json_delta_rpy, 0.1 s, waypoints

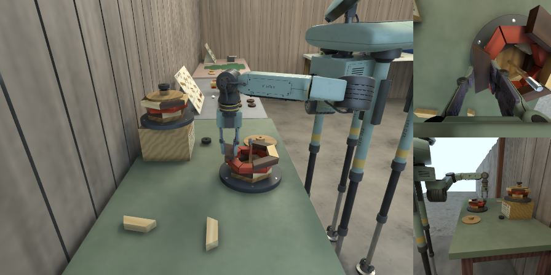R 679 104 110, 0 0 -100, -94 34 0, 29. Base. Camera 965 868 531, -23 -88 -42, -96 27 -4

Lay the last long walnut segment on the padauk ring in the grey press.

{"arm": {"position": {"x": 0.1, "y": -0.1, "z": -8.5}, "rotation": {"roll": -0.1, "pitch": -0.1, "yaw": -0.5}, "grip": 0.18}, "base": {"forward": -0.2, "left": 0.1, "turn_left": 0.0}}
